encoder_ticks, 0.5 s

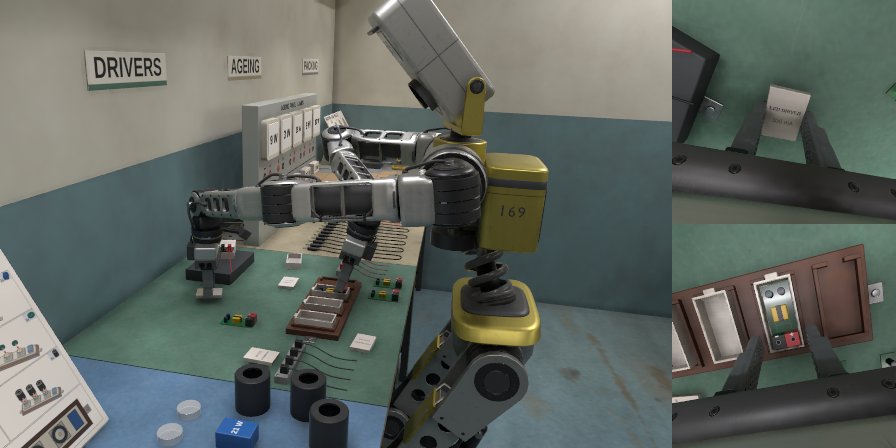R joints 90 15 -111 135 -118 84 124, 271 -36 55, 28 0 -96, 0 -100 0, 47. L joints 82 -3 -100 35 93 -77 -122, 575 27 23, 0 0 -100, -33 94 0, 39. Torso joints 386. Base. Camera 61 1097 545, 19 -94 -29, -98 -21 4
3076,2217,785,3582,700,3006,3464,47,2976,2014,910,2449,3104,1167,658,39,386,0,0,2048

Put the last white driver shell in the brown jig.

3108,2369,827,3550,808,2999,3467,58,3067,2113,887,2730,3137,1143,1131,29,384,0,0,2048
